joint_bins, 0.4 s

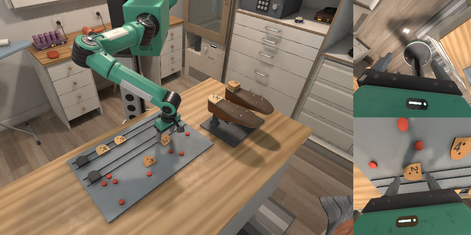R joints 65 112 -92 105 -80 74 28, 234 -660 51, -15 13 -98, -63 -77 -1, 69. L joints 121 45 -89 119 -59 100 -104, 416 184 371, 0 0 -100, 0 -100 0, 110. Torso joints 633. Base. Camera 376 -1391 797, -9 75 -65, 99 12 0

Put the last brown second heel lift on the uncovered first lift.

127 127 125 127 128 125 128 159 128 128 128 128 128 128 128 255 128 128 128 128
